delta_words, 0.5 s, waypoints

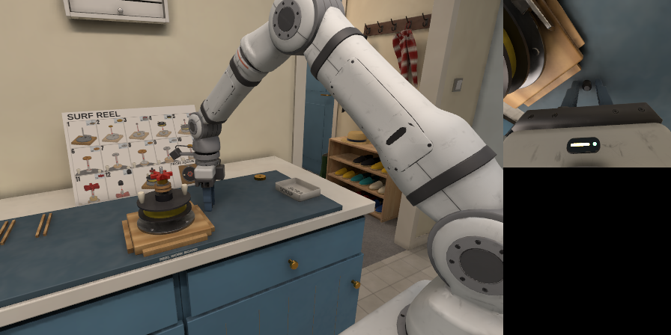R -122 354 747, 0 100 0, 5 0 100, 32. Camera 381, 0 31 95, 100 1 0

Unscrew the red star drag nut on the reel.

R left 14 up 97 near 16 tipaway 0
